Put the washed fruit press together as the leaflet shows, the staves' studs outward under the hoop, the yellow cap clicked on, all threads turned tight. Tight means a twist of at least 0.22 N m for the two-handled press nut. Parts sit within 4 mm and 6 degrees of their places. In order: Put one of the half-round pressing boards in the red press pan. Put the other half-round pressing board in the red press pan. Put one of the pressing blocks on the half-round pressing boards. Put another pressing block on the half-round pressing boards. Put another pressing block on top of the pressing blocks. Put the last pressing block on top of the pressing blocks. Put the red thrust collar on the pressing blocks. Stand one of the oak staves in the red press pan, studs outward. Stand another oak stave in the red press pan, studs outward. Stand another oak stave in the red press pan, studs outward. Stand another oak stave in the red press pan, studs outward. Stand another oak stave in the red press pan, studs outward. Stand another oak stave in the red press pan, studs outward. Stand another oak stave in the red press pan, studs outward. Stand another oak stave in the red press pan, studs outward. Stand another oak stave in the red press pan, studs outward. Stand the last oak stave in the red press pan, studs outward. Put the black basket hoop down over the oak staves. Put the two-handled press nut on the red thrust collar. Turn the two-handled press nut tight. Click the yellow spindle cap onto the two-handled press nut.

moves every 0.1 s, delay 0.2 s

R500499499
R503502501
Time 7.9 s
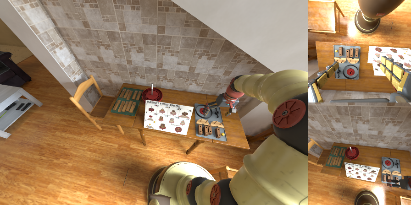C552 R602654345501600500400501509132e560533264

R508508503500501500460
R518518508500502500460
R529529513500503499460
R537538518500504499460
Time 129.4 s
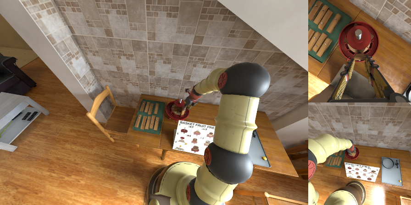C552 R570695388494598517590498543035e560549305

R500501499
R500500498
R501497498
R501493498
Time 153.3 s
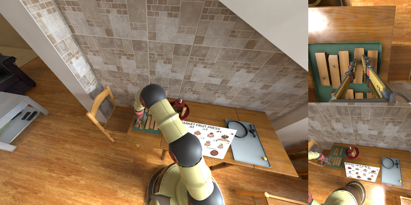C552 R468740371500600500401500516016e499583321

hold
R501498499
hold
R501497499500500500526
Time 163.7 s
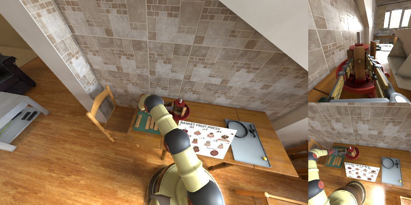C552 R538711404598514512512500401045e500618337

R500496499500500505500
R500493499499500511500
R499488499498500520500
R499486498497500529500
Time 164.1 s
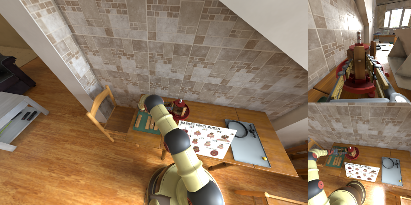C552 R538711404598517512512500401045e500616337

R500483498496501536500
R502483498495501538500
R503485500495501539500
R503488500495501539500
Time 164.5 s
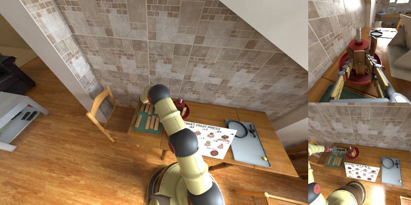C552 R538706403584553511512501401045e508590331

R504491500496500538500
R504493500496500534500
R503495500497500525500
R502496501498500517500
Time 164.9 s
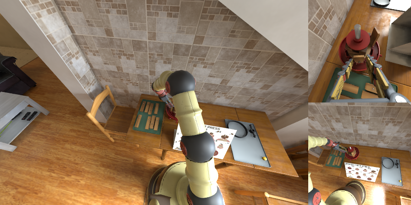C552 R538702404543590506512501401045e527568324

hold
R501498499500500503500
hold
hold
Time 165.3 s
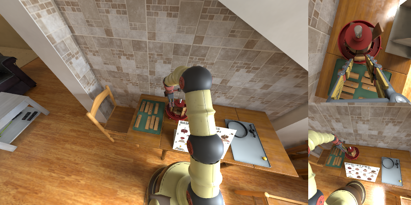C552 R538700405518598503512501401045e536564322

hold
hold
R501499499
R501500498
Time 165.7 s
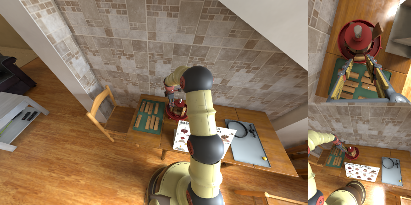C552 R539700404518598503512501401045e537563322

hold
hold
hold
hold
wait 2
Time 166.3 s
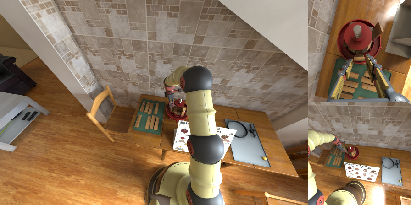C552 R539701404518598503512501401045e537564322

R500496499
R500495499500500500483
hold
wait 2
R501498499
